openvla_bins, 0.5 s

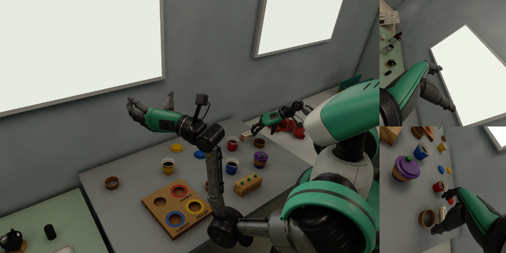R 380 33 1359, -15 63 77, -98 0 -19, 89, tips 15 -4 125, 24 98 126, 6 100 125, -10 40 66, -21 39 60. L -111 -83 754, -33 -61 72, 94 -19 27, 96, tips 15 12 123, 21 -106 124, 4 -106 125, -13 -107 122, -28 -104 102. Base. Camera 852, 3 -84 -54

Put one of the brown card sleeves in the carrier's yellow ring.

128 138 134 128 124 125 232 128 121 127 128 131 127 129 129 128 128 128 128 129 128 129 128 128 128 128 128 128 255 128 128 128 128 128 128 128 128 128 128 128 128 128 128 128 128 128 128
